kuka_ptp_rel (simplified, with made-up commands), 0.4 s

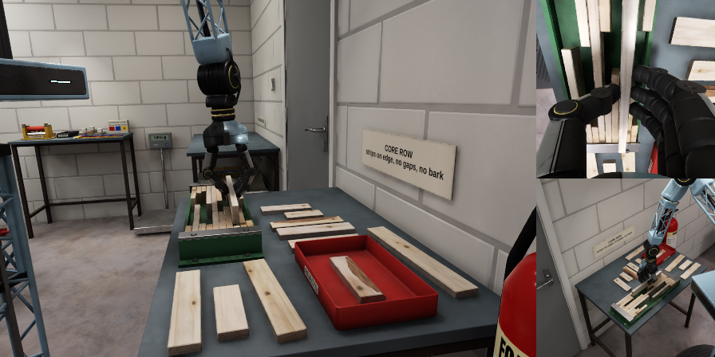R joints -21 50 15 121 -54 13 59, 510 314 109, 4 5 -100, 90 43 5, 10, tips 0 -18 175, 30 15 178, 0 16 178, -30 16 178. Torso joints 710. Camera 855 -524 336, -27 94 -22, 96 27 -3

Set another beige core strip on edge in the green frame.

PTP_REL {A1 -0.95, A2 0.83, A3 -1.32, A4 -0.38, A5 -0.39, A6 -0.84, A7 0.44}
GRIP(0.0)
